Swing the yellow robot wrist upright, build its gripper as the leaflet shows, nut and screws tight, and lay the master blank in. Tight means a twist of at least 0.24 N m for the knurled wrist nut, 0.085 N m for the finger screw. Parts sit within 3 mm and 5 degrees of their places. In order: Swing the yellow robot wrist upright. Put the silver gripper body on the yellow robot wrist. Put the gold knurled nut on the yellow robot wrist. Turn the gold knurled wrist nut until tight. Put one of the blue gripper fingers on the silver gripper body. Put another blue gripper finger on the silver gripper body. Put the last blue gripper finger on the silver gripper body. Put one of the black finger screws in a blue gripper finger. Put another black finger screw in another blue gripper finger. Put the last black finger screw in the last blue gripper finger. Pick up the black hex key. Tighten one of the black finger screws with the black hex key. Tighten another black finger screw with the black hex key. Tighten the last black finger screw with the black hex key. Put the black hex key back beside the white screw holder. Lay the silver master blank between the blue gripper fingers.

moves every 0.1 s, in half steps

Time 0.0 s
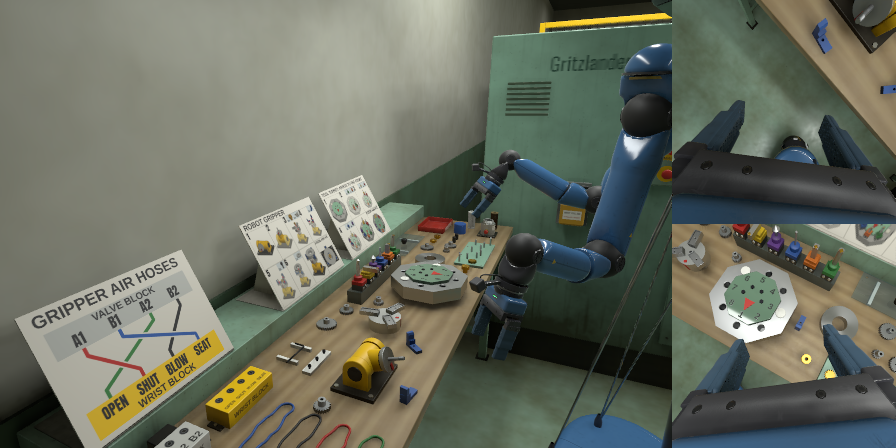C517 R620616662440580499484488598094e721600629 L580644476471596495487501599094e663609518

hold
L482512509508518511500
L454534524518548527460
L437546531522560540460
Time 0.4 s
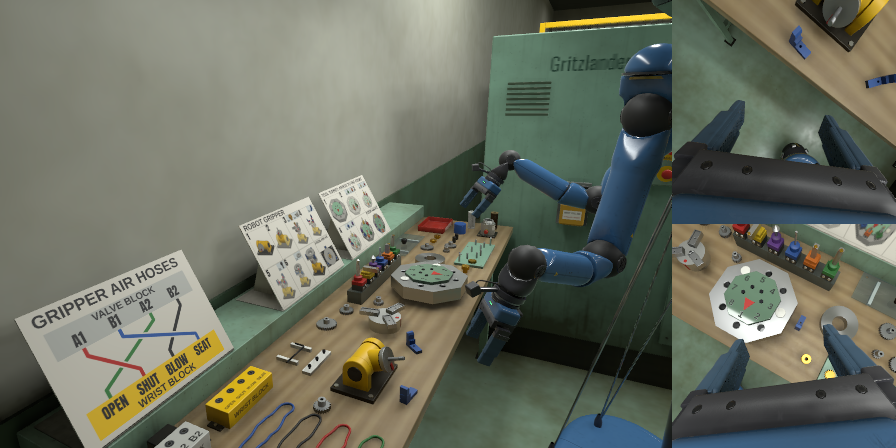C517 R620616662440580499484488598094e721600629 L573649480460591511510493599094e663609516

L432548533522556549460
L427548533521542556500
L422548534518528561460
L419550531511508562460
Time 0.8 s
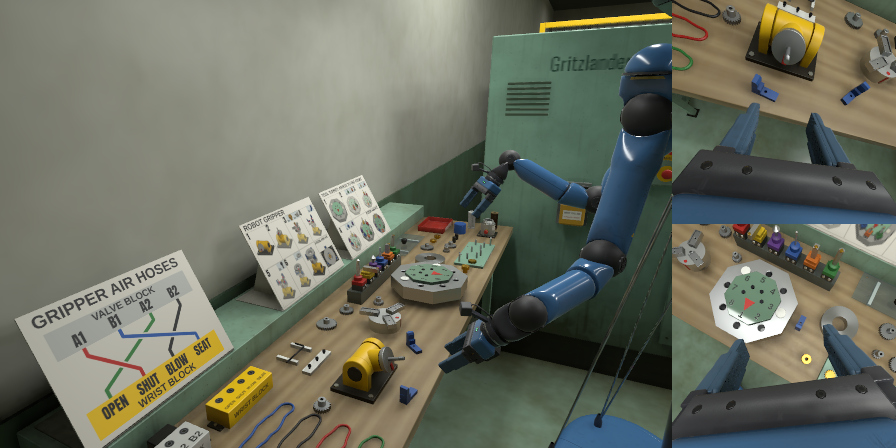C517 R620616661440580499484488598094e721600629 L557660487434565537542491590054e660607512

L420552524503490555460
L435546518499482542460
L467526508498486521461
L493508501
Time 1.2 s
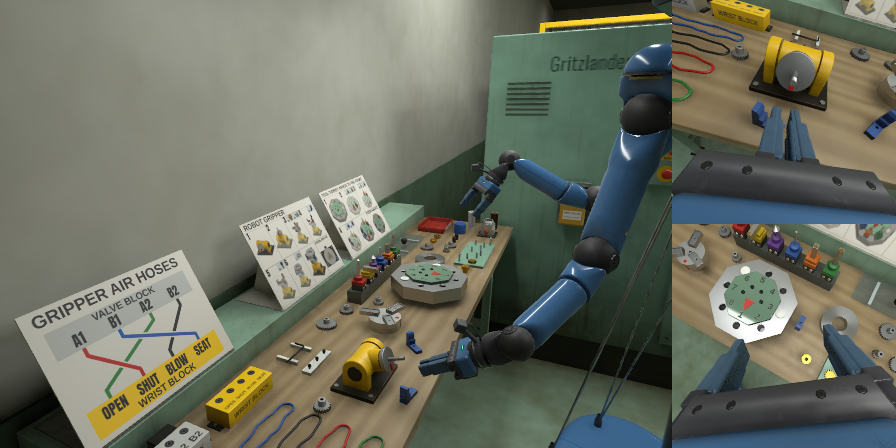C517 R619616662440580499484488598094e721600629 L546668490417547530534500594003e655605511

hold
R503498499
hold
hold
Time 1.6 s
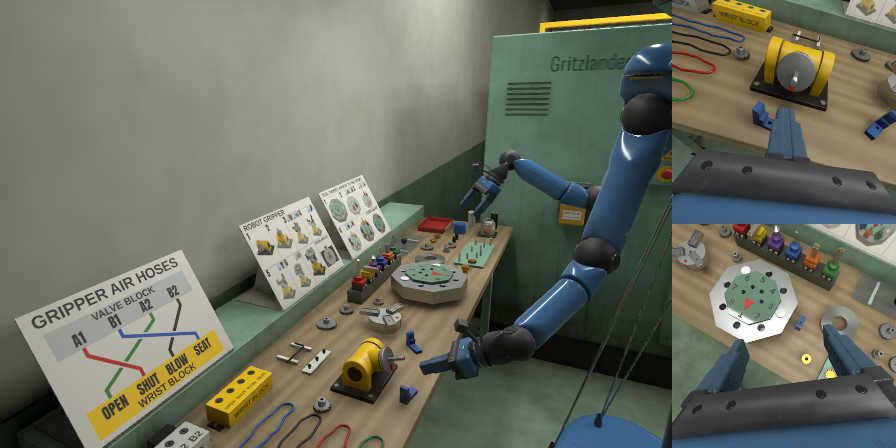C517 R620616661440580499484488598094e721600629 L546668490417546530534500594000e655605511

hold
L478506511
L457512523
L453506526
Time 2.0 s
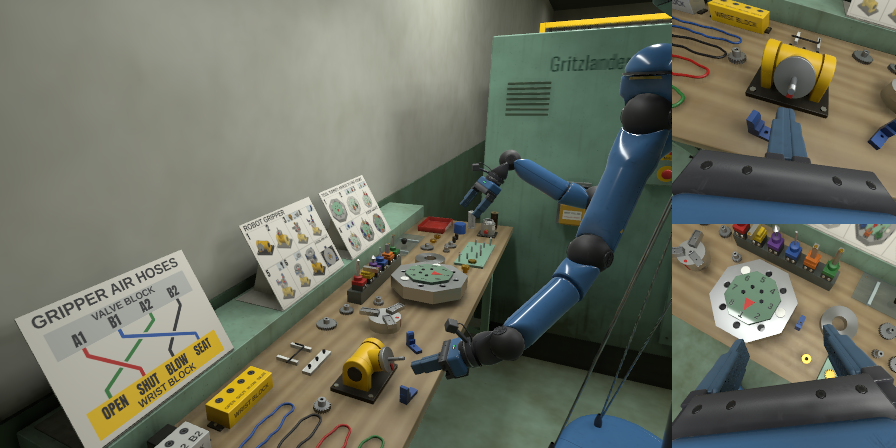C517 R620616662440580499484488598094e721600629 L540669493417546530534500594000e650603510

L462498521
L475484514499500497500
L484470510
L485460508499500497500
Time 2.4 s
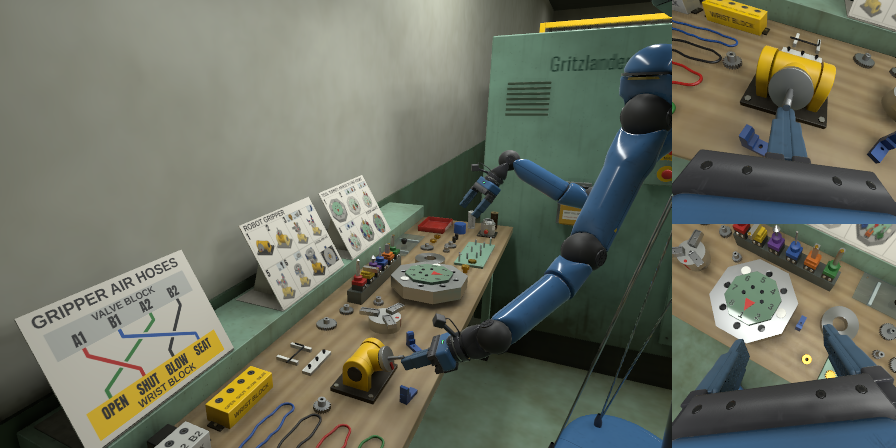C517 R619616661440580499483488598094e721600629 L536667496418549530534499594000e647602511

L479450510498500499500
L474450511498500499500
L473456513498500499500
L470460514498500499500
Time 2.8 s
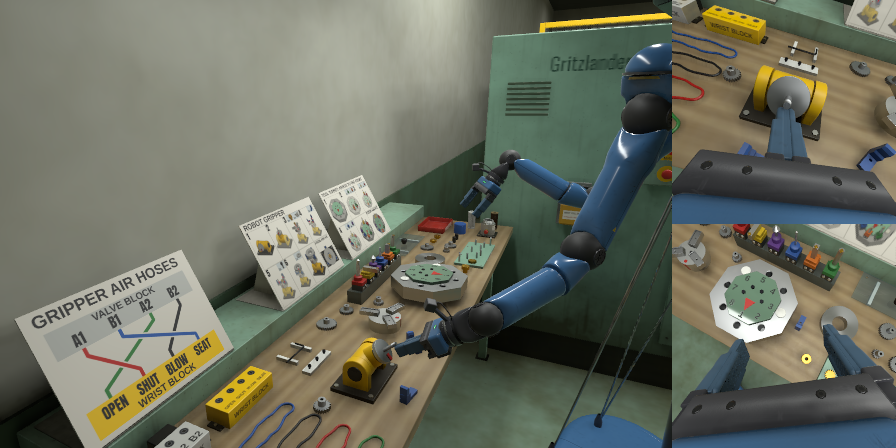C517 R620616661440580499484488598094e721600629 L531659498419552529534500594000e647602513

L469464516499500497500
L467468517
L466470519500502500500
L463474519499502497500
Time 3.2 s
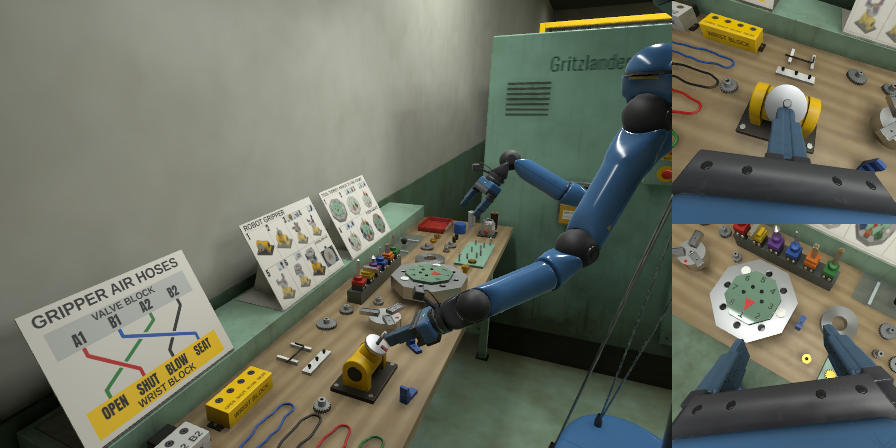C517 R620616661440580499484488598094e721600629 L525653501421554529534500594000e644601513

L463478519499500497500
L466482519498500499500
L469486518498500499500
L472488515
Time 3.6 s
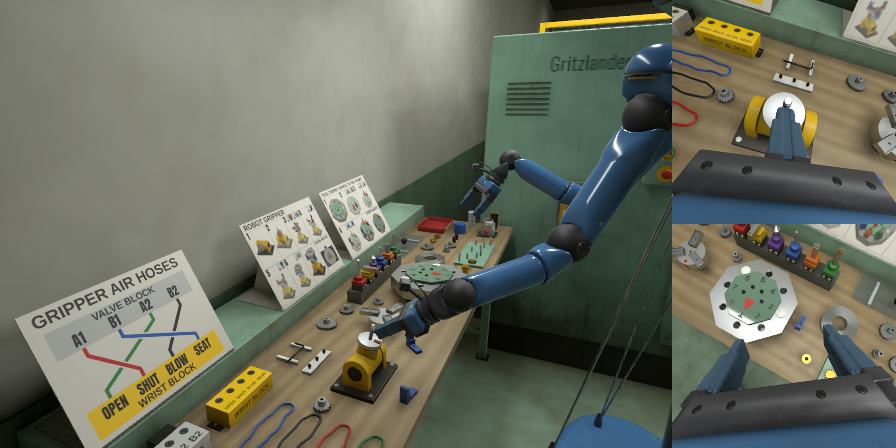C517 R620616661440580499484488598094e721600629 L519651504422557528534500594000e638597514

L478492511500500500500
L479492510
L479494510500502500500
L481494511
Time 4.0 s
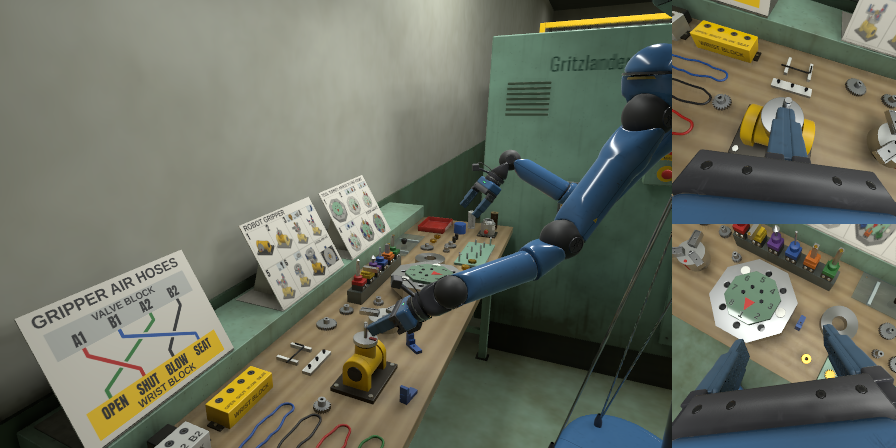C517 R620616662440580499484488598094e721600629 L515650506423557528535500594000e634595514

L484496510498500499500
hold
L488498505500500500500
hold
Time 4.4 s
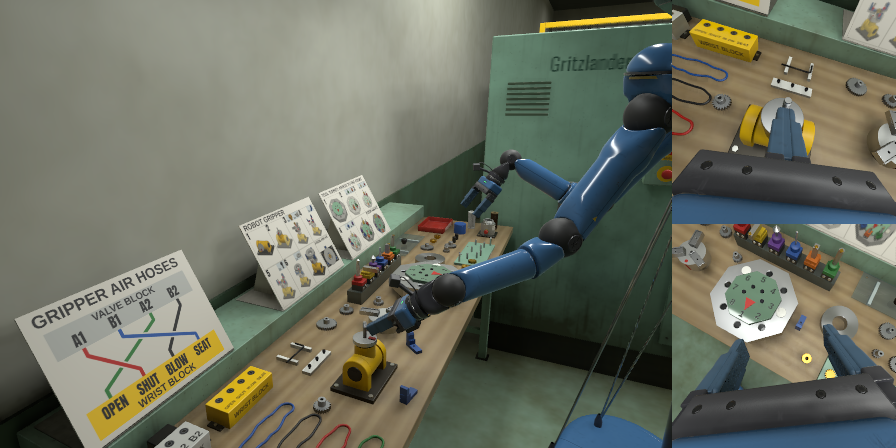C517 R620616661440580499484488598094e721600629 L515650506424559528534500594000e633593514

L491498504
L501500498501500503500
L513502493502500505500
L524504488
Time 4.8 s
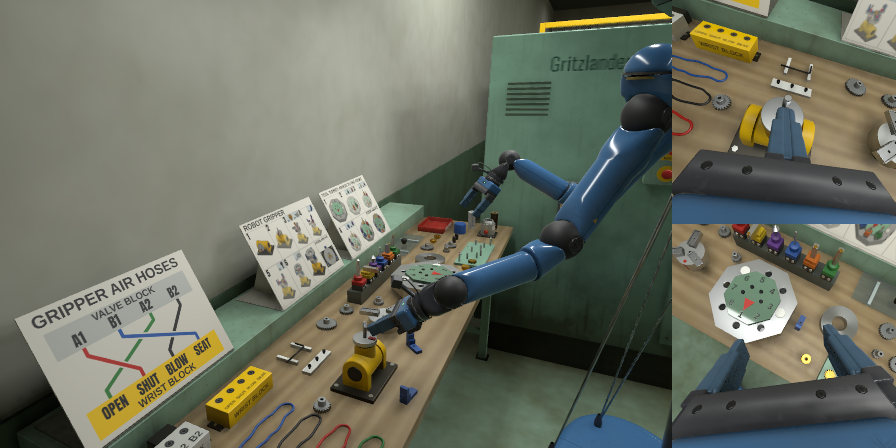C517 R619616662440580499484488598094e721600629 L517650506423557528534500594000e634595514

L528504485501500503500
L519500489
hold
hold
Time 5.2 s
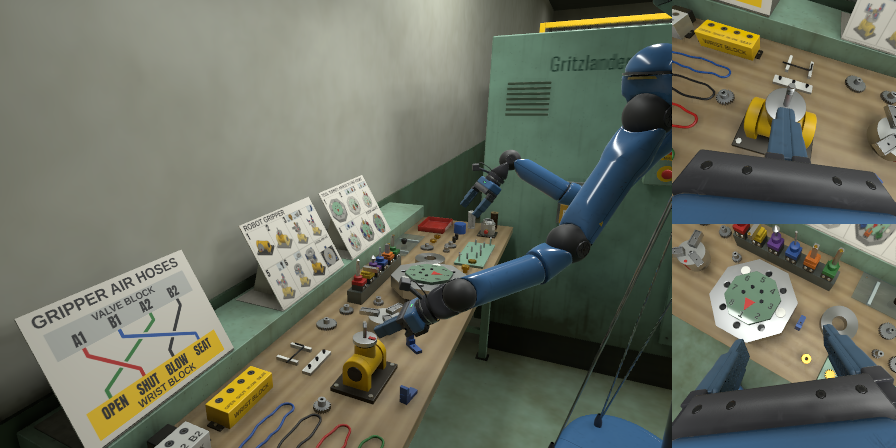C517 R620616661440580499484488598094e721600629 L520650504422556528534500594000e638597514

L500502500
hold
hold
L518474491
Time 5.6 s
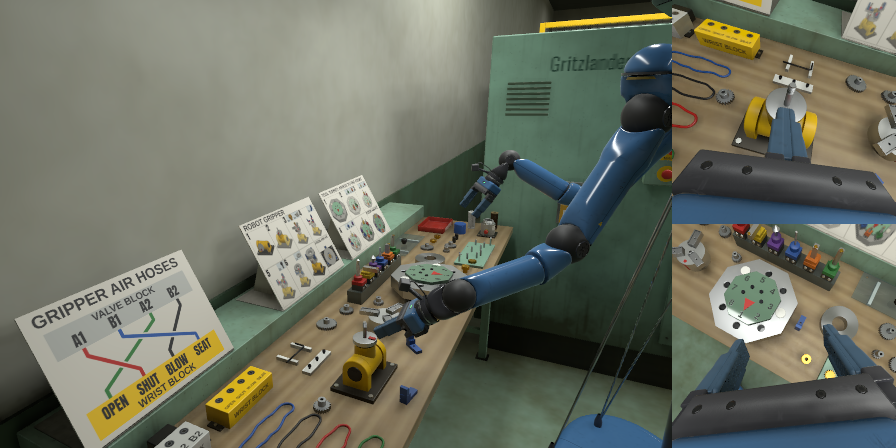C517 R619616662440580499484488598094e721600629 L520650504422556528534500594000e638597514

L537452490
L552462531500506500500
L558482579500512500500
L559492604500514500500
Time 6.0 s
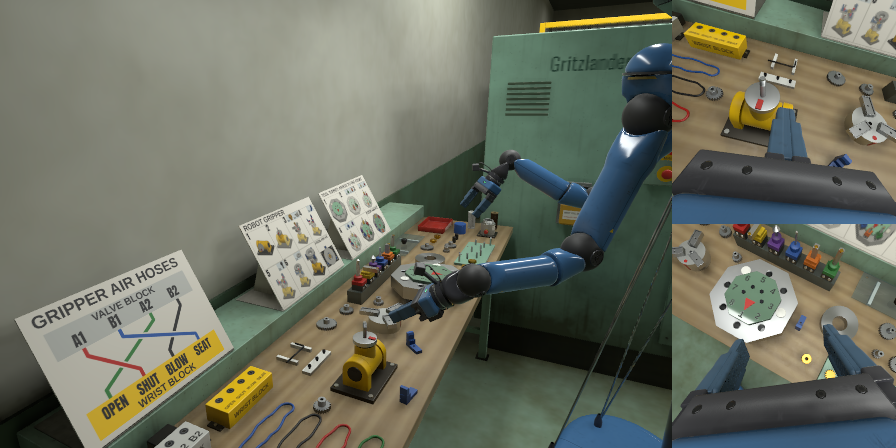C517 R620616661440580500484488598094e721600629 L532643513424556532539500592000e650605519

L559494609500516500500
L562494608500516500500
L563492606501516498500
L562492603501516498500
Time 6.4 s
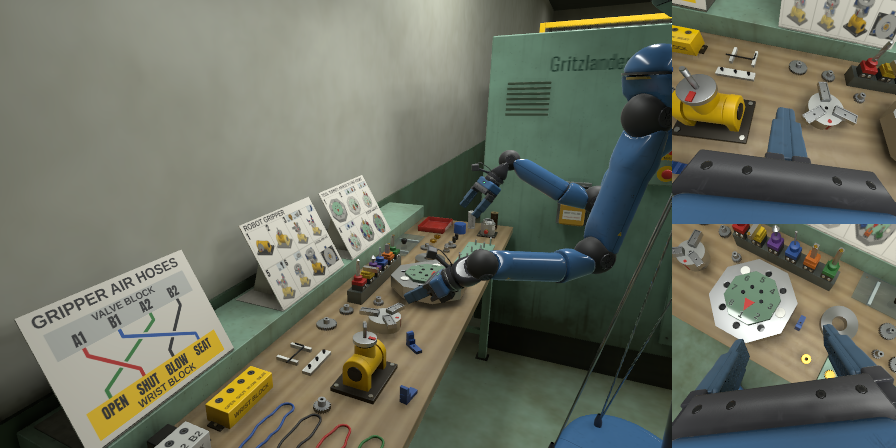C517 R620616662440580499484488598094e721600629 L545642537428557540549500587000e664611527

L562492603500516500500
L561492605500516500500
L560492607503516499500
L561494605503516499500
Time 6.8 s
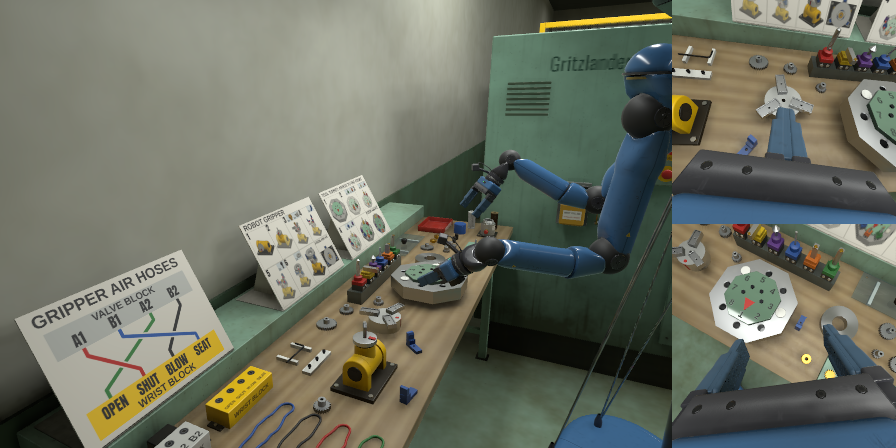C517 R620616662440580499484488598094e721600629 L558640560434557548559500581000e675613531

L562494603500514500500
L560492602500514500500
L556492596500514500500
L535494558500510500500
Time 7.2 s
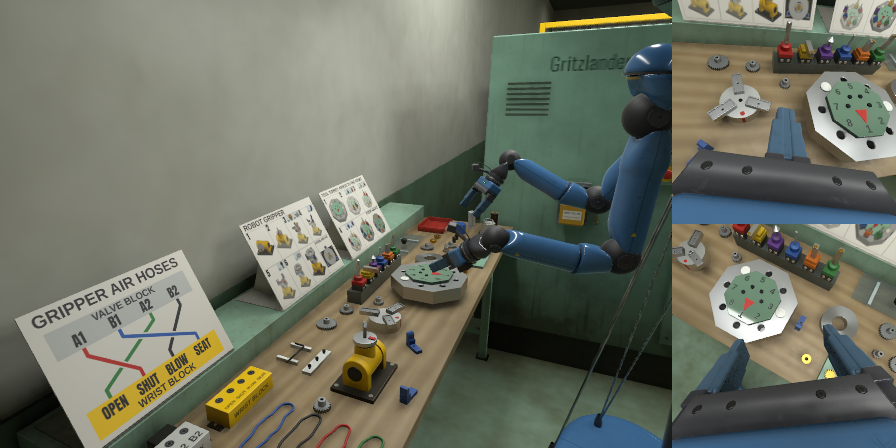C517 R620616662440580499484488598094e721600629 L571639581439557554566501575000e684614532

L512498520
hold
hold
hold
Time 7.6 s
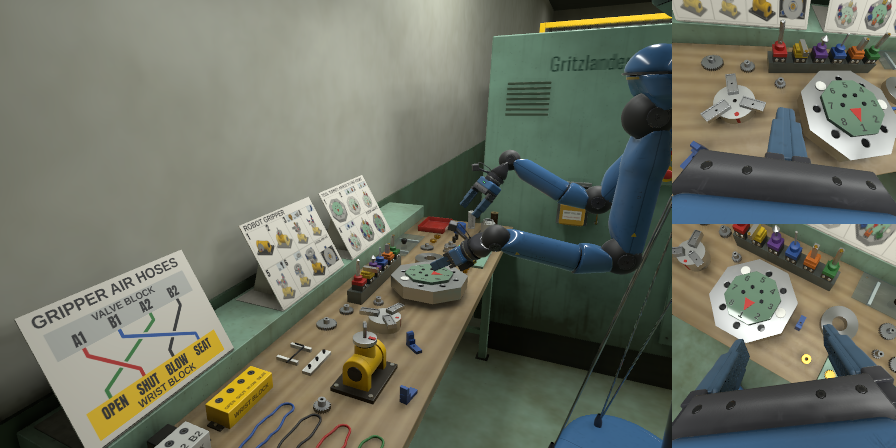C517 R620616661440580499484488598094e721600629 L571639582439557555567500574000e684614532

hold
B501502502
B503508507
B506518514
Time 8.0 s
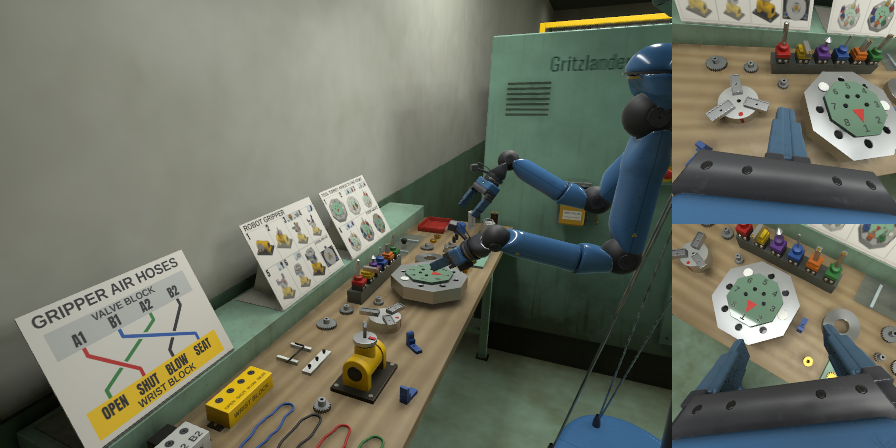C517 R617616659440580498482489598094e719600628 L569638579438557554566501575000e683614531

B510527521
B513536528
B515544535
B516551540
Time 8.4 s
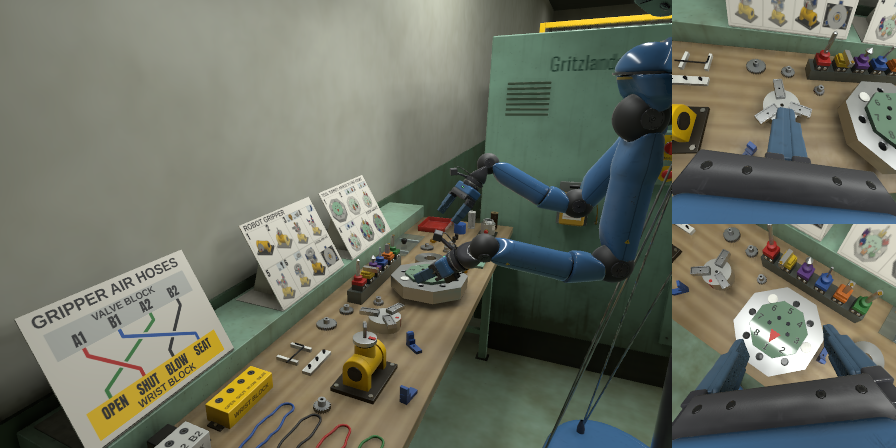C517 R591616639440580493473489596094e699600619 L551639554434557548559501581000e671614519

B518556544
B519559548
B520562551
B520564551
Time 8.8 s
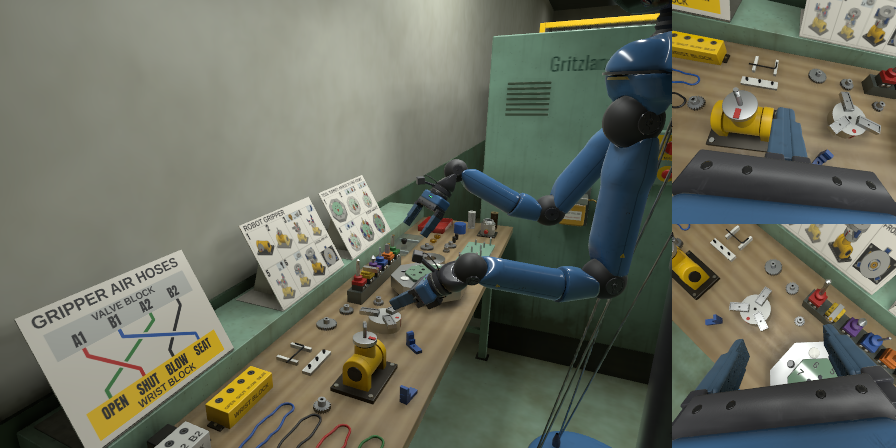C517 R556616603442580484459489591094e666600600 L529638513427557538546500589000e653614497

B520565551
B520563550
B520560548
B518555545
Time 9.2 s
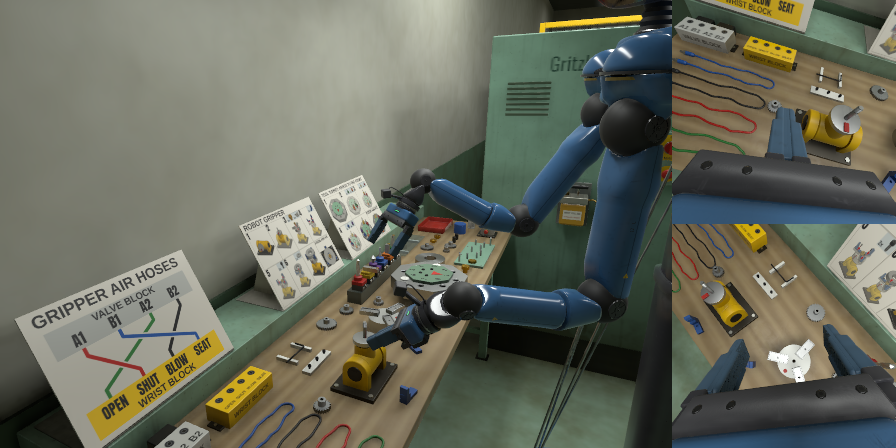C517 R525617560446580476446488583094e634600574 L512639468423557527532500595000e637614471

B516550540
B514543534
B512535529
B510526522
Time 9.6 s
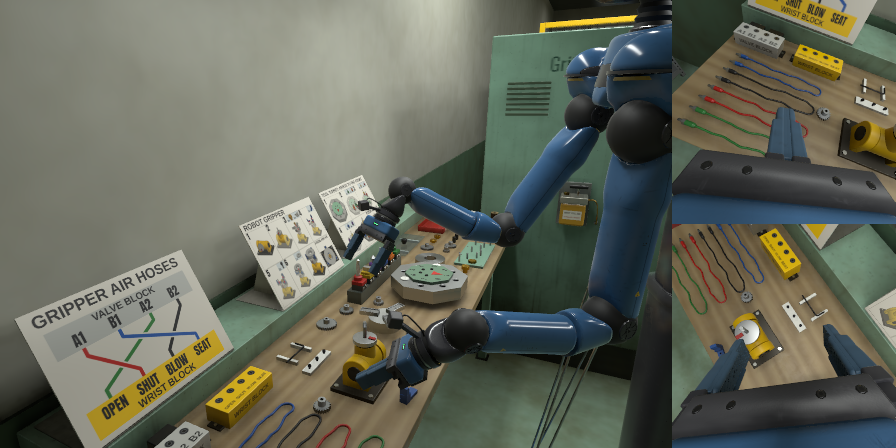C517 R509616530448580471438488578094e615600553 L505639436420557519523500597000e629614451

B507518515
B503509507
hold
hold
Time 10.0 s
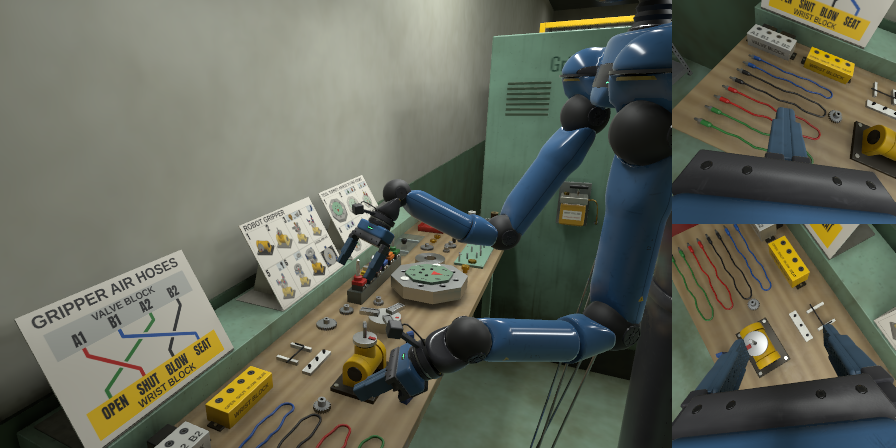C517 R506616525449580470437488576094e610600547 L504639431420557517521500598000e627614445

hold
hold
hold
R515534532514494494500
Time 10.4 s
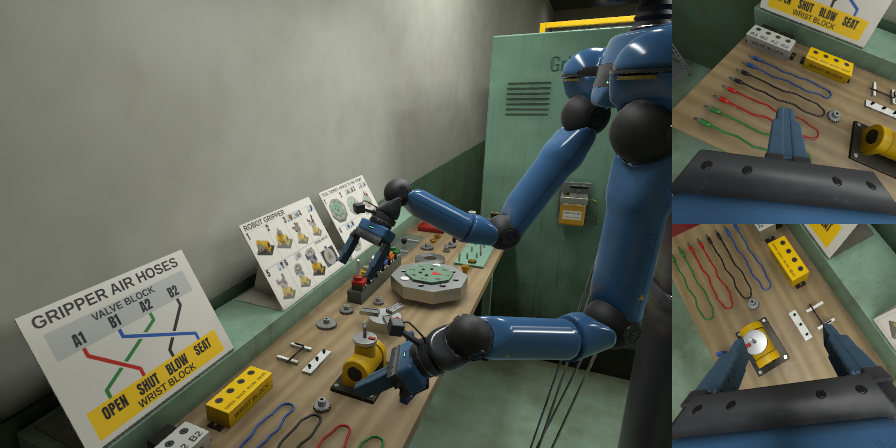C517 R507617526449581470436488576094e611600548 L505639431420557517521500598000e628614446

R534566574528486485500
R544576590530482481500
R544574590528482481460
R541576586526482480460
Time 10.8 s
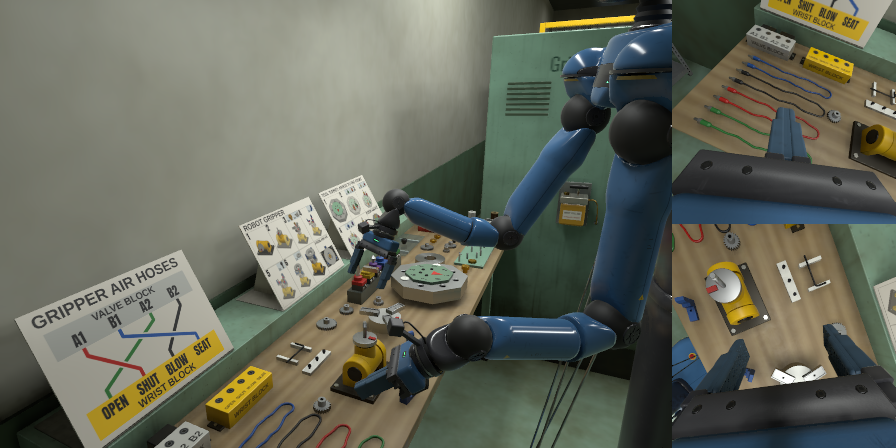C517 R516634545464592483425482563094e614602551 L505638431420557517521500598000e627614445

R540576584525480477460
R540574584522478475460
R543572583520478474460
R543572583518478473460
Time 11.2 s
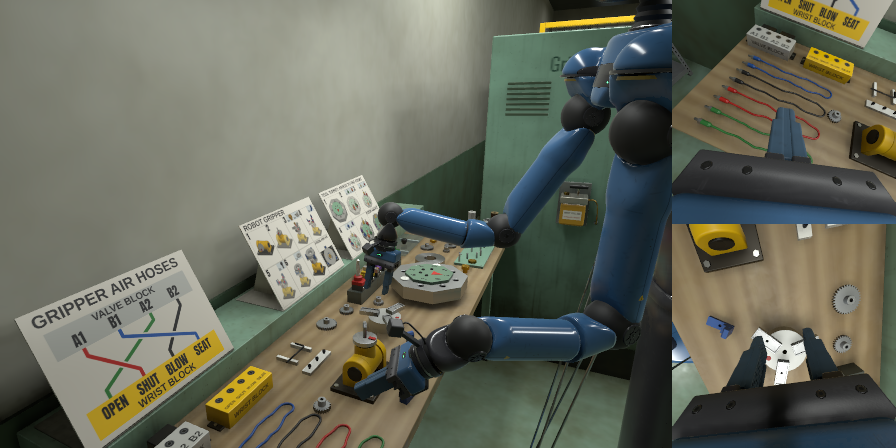C517 R525651563484599494412488547040e614602556 L505639431420557517521500598000e627614446

R541572582514476473460
R534570569509480478467
R526564549506486483500
R513538522505492491500
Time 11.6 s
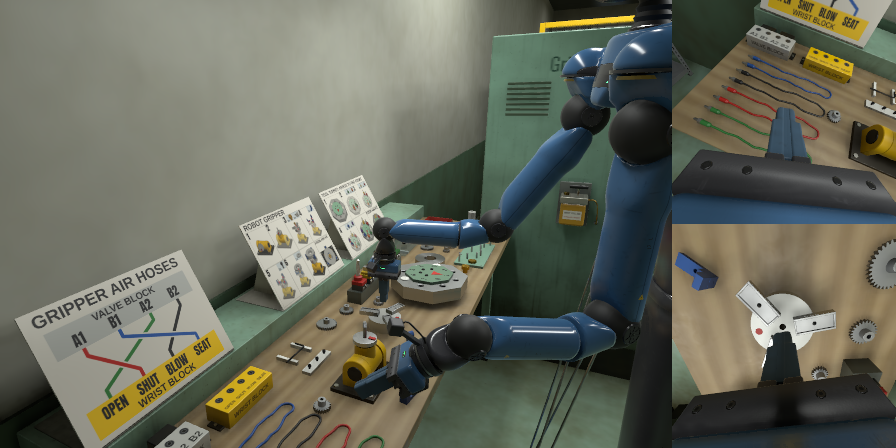C517 R532665577500600499406500534000e610599560 L505639431420557517521500598000e627614446

R504512506
hold
hold
hold
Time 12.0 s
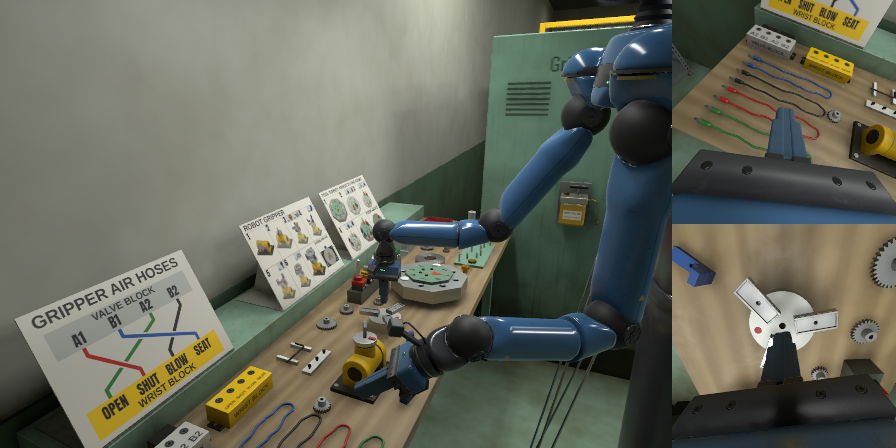C517 R532666577500600500406500534000e610599561 L505639431420557517521500598000e627614446

hold
R500520500
R499540497
R499540497
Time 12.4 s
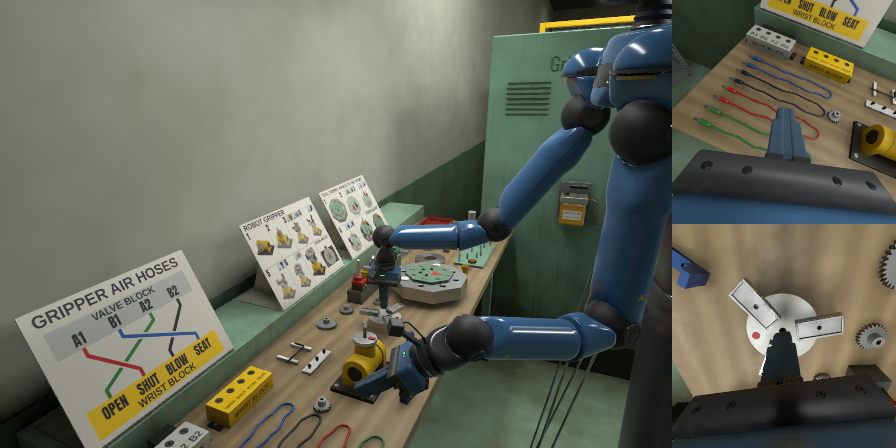C517 R532671576500600500406500534000e609599561 L505639431420557517521500598000e627614446

R500530500
R500524500
R500524500500500500525
R500516500
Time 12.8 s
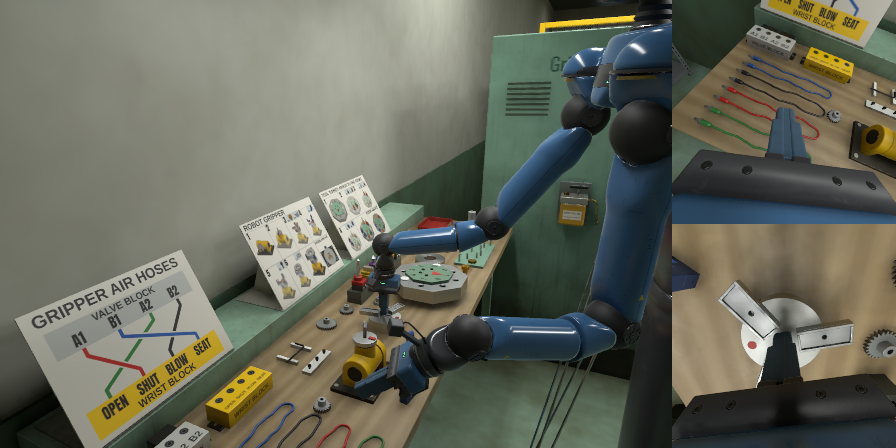C517 R532677576500600500406500534000e608597561 L505639431420557517521500598000e627614446

R500506500
hold
R500500500
hold
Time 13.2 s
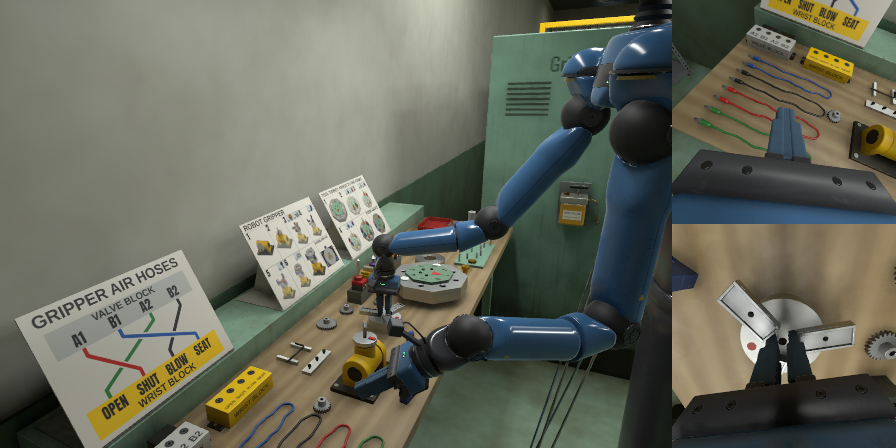C517 R532677576500600500406500534014e607597561 L505639431420557517521500598000e627614446

hold
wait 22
R500486500
R500470500
R497444501
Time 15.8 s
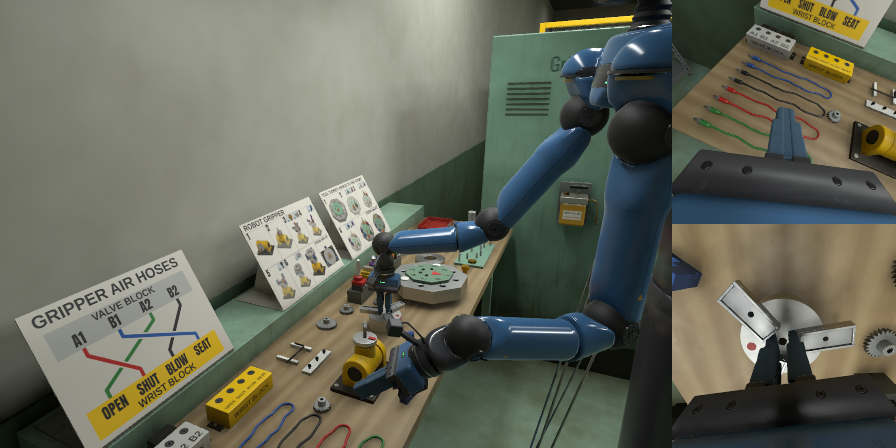C517 R532674577501600500406501534014e608598561 L504639432420558517521500598000e627614446

R496426495
R488422467
R478428437501504503500
R474434424
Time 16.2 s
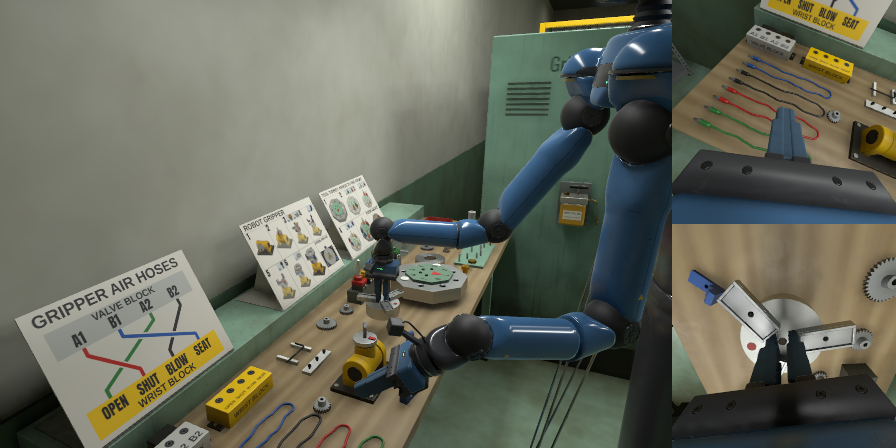C517 R529660568500600500406500535014e609599558 L505638431420557517521500598000e627614446

R473434421500504500500
R473434421500506500500
R474434424500506500500
R477432426500504500500
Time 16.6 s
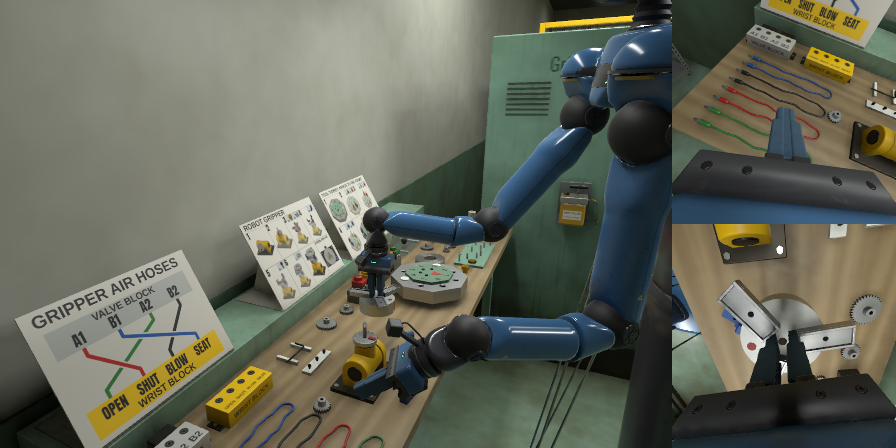C517 R523648551500600500408500539014e604596551 L504639431420557517521500598000e627614446

R480430425499504502500
R479432422499506502500
R479434422500506500500
R478438419500504500500
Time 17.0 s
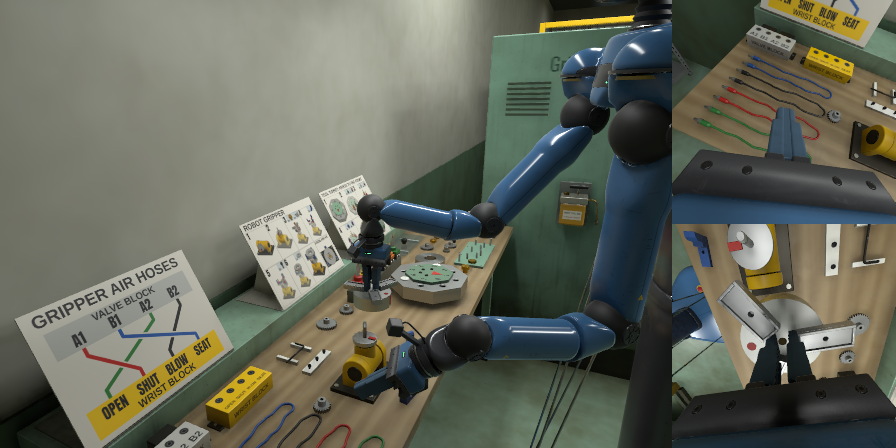C517 R518635534500600500410500543014e598590544 L504639431420557517521500598000e627614446

R479444418500504500500
R480452420499504502500
R483462424499504502500
R485474432500504500500
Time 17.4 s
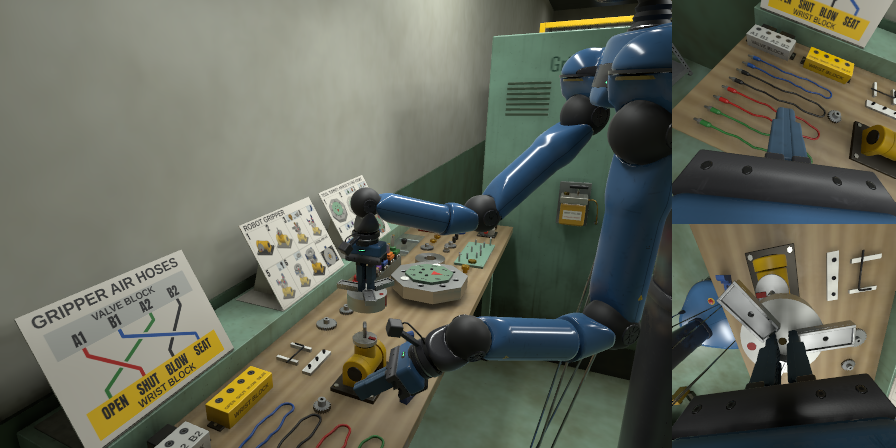C517 R514628517500600500411500546014e592583536 L504639431420557517521500598000e627614446

R487484442500504500500
R491496455
R495506470499502502500
R499516484
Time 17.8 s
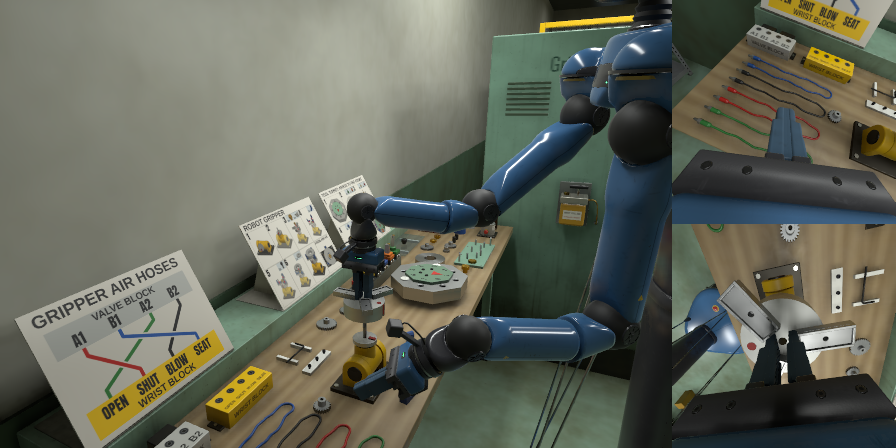C517 R512630508500600500412500547014e589578530 L504639431420557517521500598000e627614446

R500520496
R502510501
hold
hold
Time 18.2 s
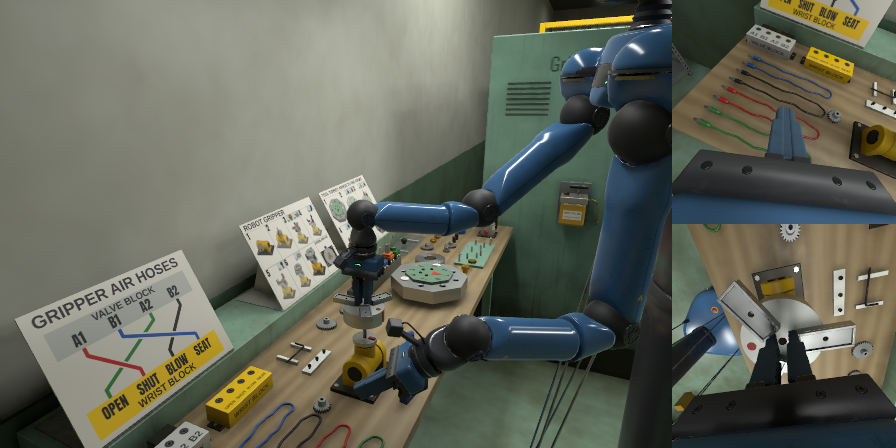C517 R512633508500600500412500547014e589578530 L504639431420557517521500598000e627614446

hold
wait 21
R504494497
R506496496499500502500
R505498498
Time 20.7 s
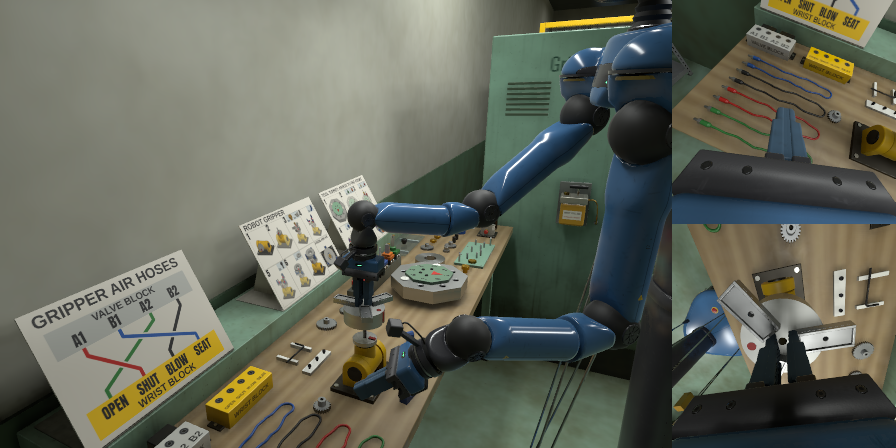C517 R512634508499600500412500547014e589578530 L504639431420557517521500598000e627614446

R503500499
R503500499
R503500499
hold
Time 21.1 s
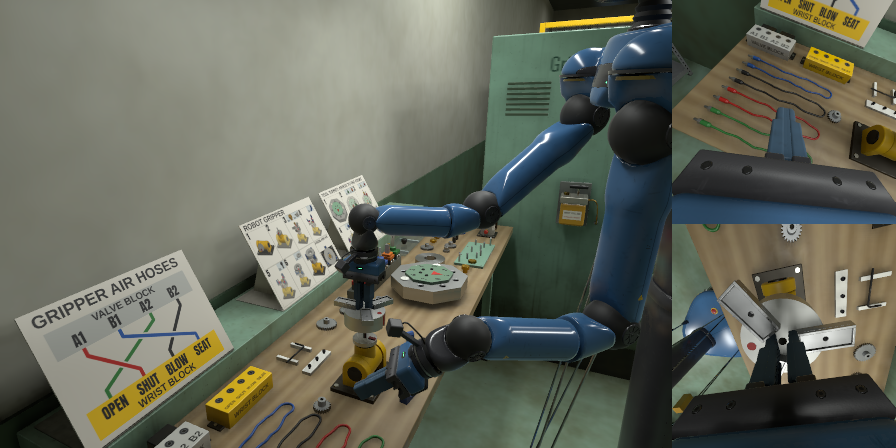C517 R512636508499600500412500547014e590579530 L504639431420557517521500598000e627614446

hold
hold
hold
R502504501
R502518501
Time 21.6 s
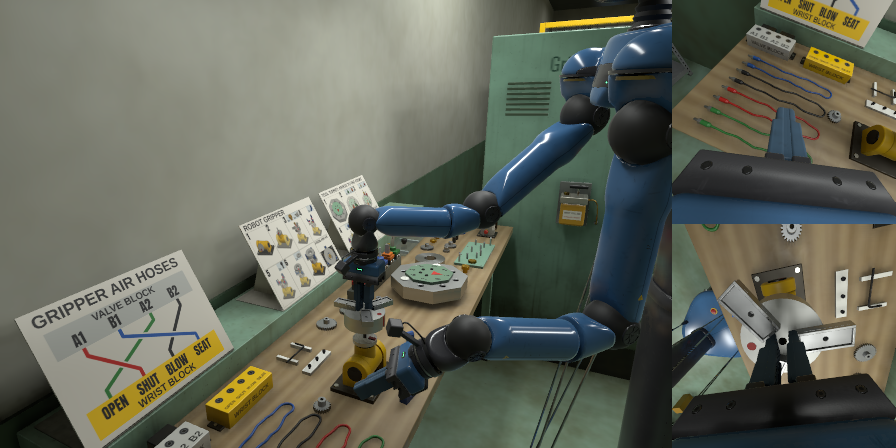C517 R512637508499600500412499547014e589579530 L504639431420557517521500598000e627614446

R503524499
R501520498
R503516499
R503514499
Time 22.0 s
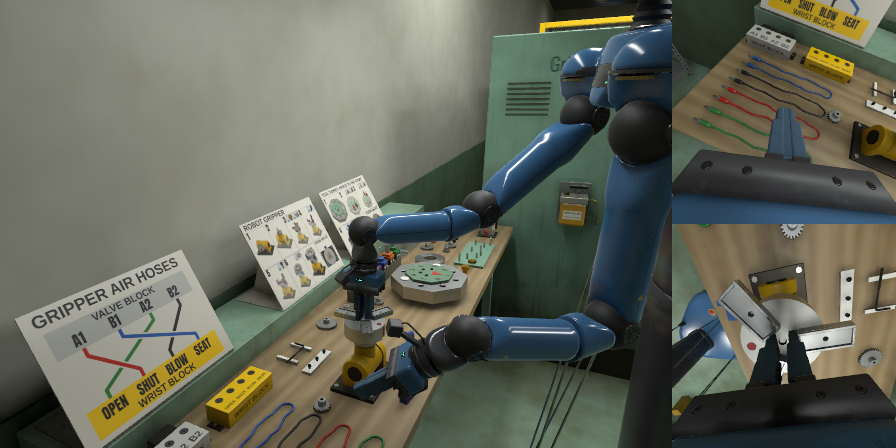C517 R512644508499600500412500547014e589578530 L504639431420557517521500598000e627614446

R503512499
R503506499
R501500498
hold
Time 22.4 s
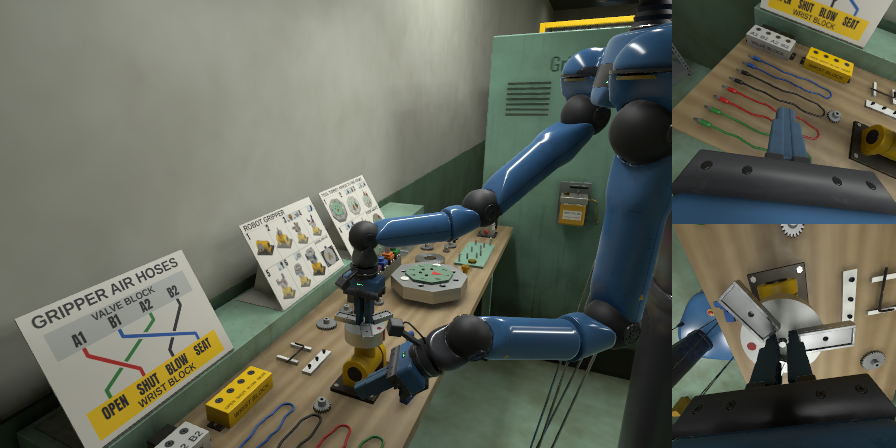C517 R512646508499600500412499547014e589577530 L505639431420557517521500598000e627614446

hold
hold
R503500499499500502496
hold
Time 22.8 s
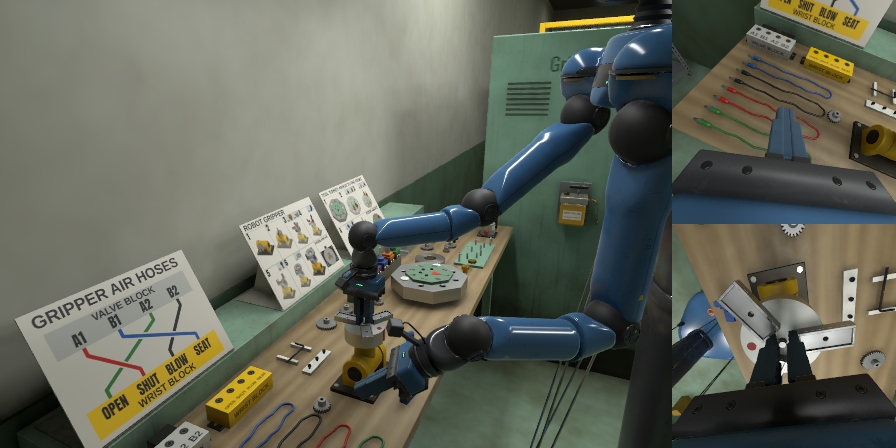C517 R512646508500600500412500547014e589577530 L505639431420557517521500598000e627614446

R504500497
hold
hold
R503500499500500500500
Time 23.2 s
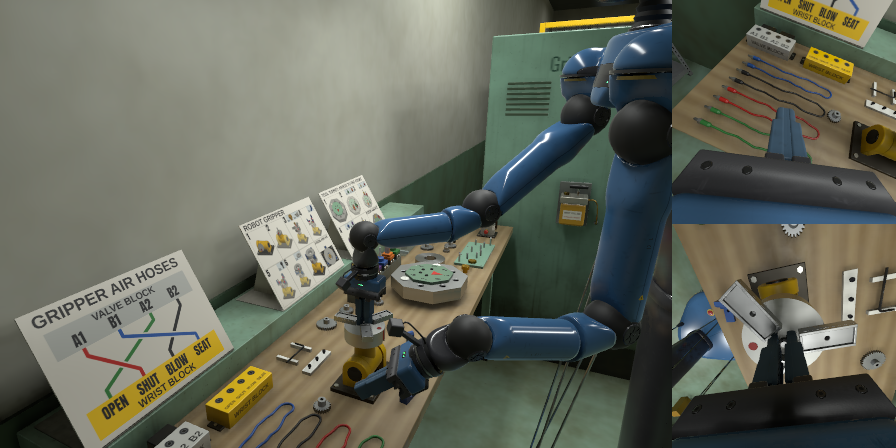C517 R512646507499600500412499547010e589578530 L505639431420557517521500598000e627614446

hold
hold
R503486499
R502470501
R500444500
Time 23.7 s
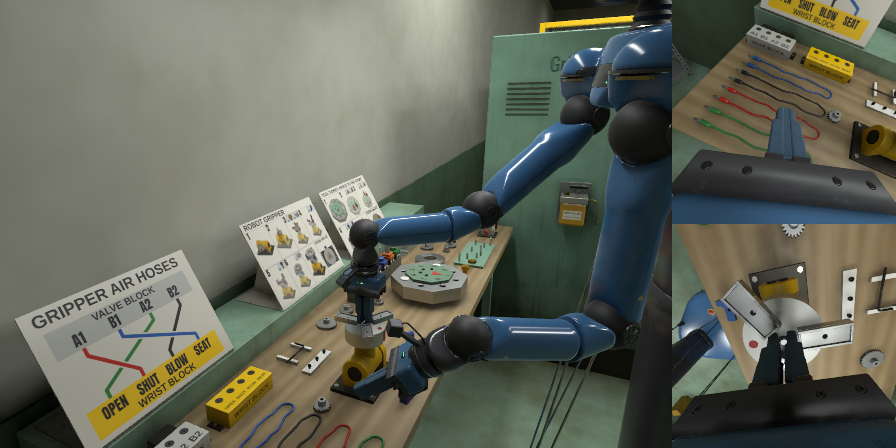C517 R512643507499600500412499547010e590579530 L504639431420557517521500598000e627614446

R505438507500502500500
R528464541502512501500
R551494580501522503500
R563512602501526503500
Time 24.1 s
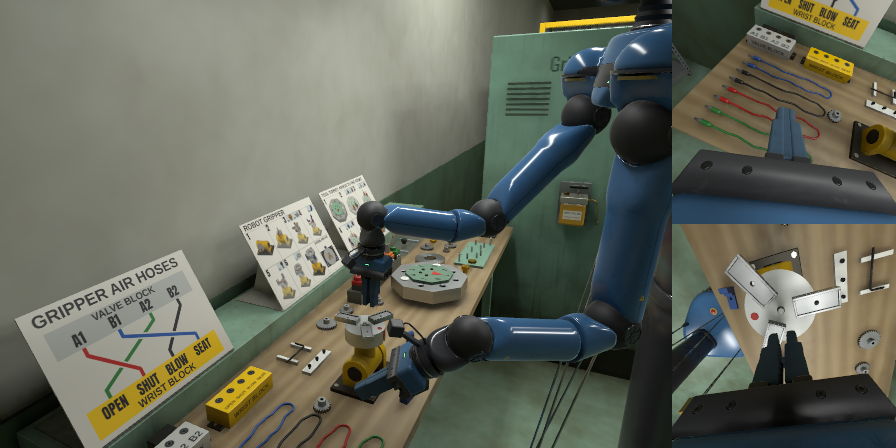C517 R518635516498600500416498555010e596587535 L505639431420557517521500598000e627614446

R565516605501528503500
R567520606502528501500
R568522604502528501500
R566520603502528501500
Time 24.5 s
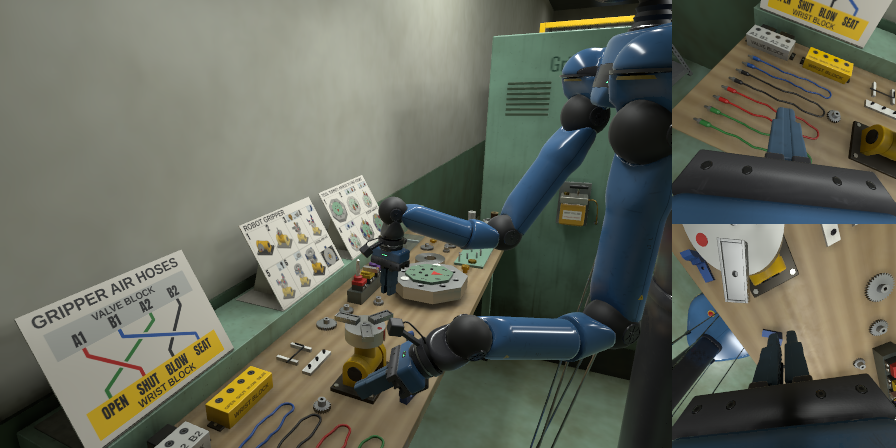C517 R532639539496600501429496571010e612601546 L505639431420557517521500598000e627614446

R566520603502526501500
R565520605502526501500
R567520606501526503540
R568518604501526503500
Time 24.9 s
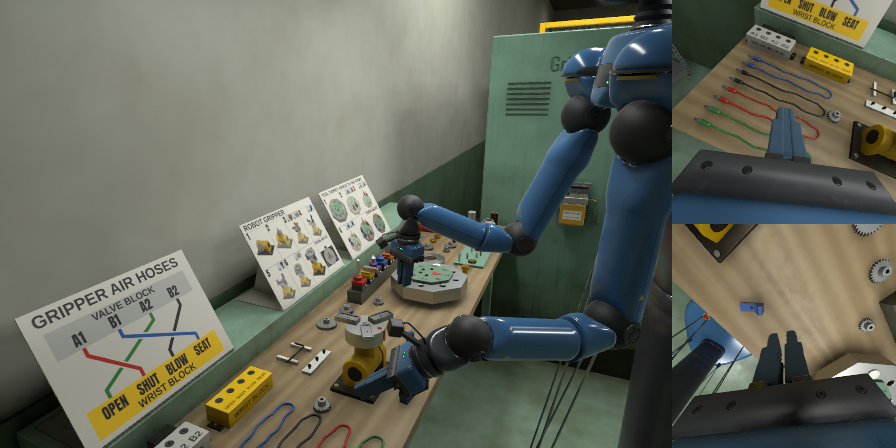C517 R547643561494600502445495583010e626608553 L505639431420557517521500598000e627614446

R566518603502526501500
R564516602502526501500
R567516602500526500500
R567516602500526500500
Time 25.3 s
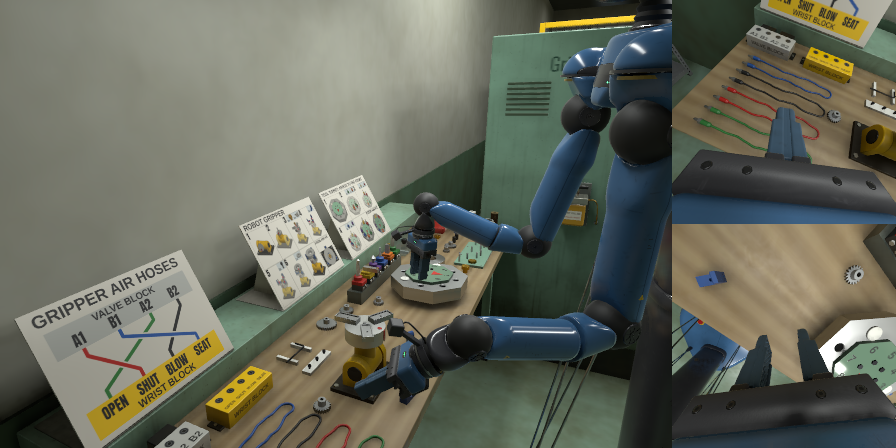C517 R561647584493600503462495592042e638611557 L505639431420557517521500598000e627614446

R566516603500526500500
R566516603500526500500
R566516603500526500500
R567516602500526500500
